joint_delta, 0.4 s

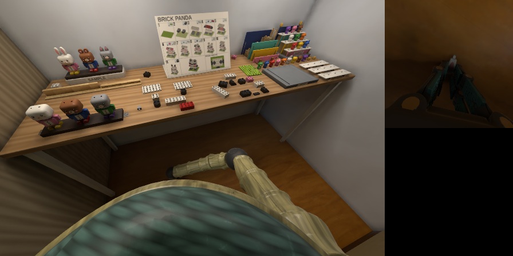R joints 55 -8 52 73 -121 -54 58, 418 250 21, 0 0 -100, -72 70 0, 16. Torso joints 314. Base. Head 15 50. Camera 125 20 1158, 62 17 -77, 26 -97 0

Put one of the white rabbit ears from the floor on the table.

R509502500514500496508492 B500500500
